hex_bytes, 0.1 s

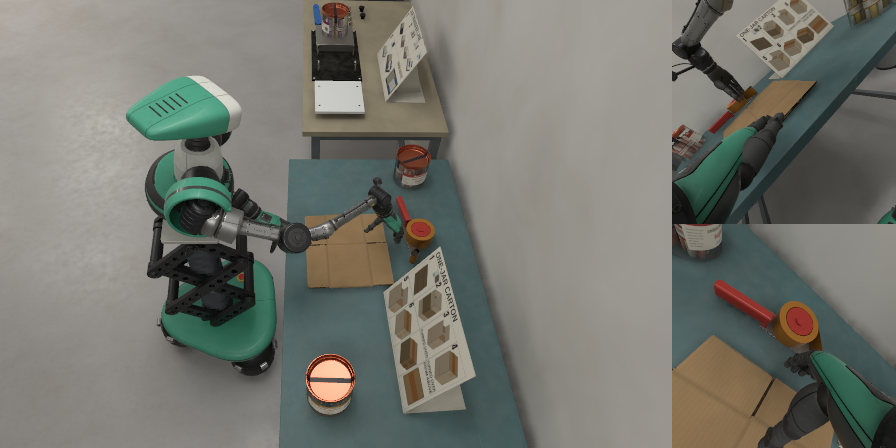R 222 1372 1103, -34 94 -3, 94 34 7, 96, tips 15 -12 123, 21 106 124, 4 106 125, -12 107 122, -28 103 103. L -175 1434 1095, 16 99 -7, -95 17 27, 30, tips 55 -104 74, 27 -144 97, 4 -153 102, -18 -145 97, -40 -122 87. Base. Camera 2209, 3 77 64, 100 -4 0

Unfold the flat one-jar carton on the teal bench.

7FD8308A883880A7FD00080080080080080080080080080080080080080080080081081D8968177E97E8AFB800800800800800800800800800800800800800800800800800800
